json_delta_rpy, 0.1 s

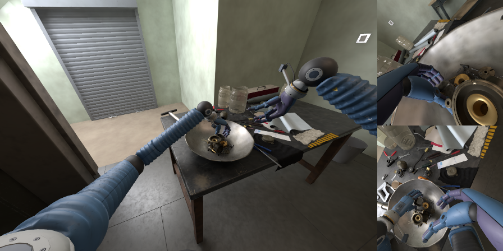R 727 -4 258, -14 83 -53, 49 -41 -77, 77, tips 15 -4 142, 24 88 142, 6 88 142, -9 32 71. L 797 156 33, 0 0 -100, -72 69 0, 76, tips 15 4 142, 23 -87 142, 6 -87 142, -10 -88 137. Camera 146 39 539, 75 38 -54, 42 -91 -6

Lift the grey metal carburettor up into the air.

{"right": {"position": {"x": -0.6, "y": -0.3, "z": -0.7}}}
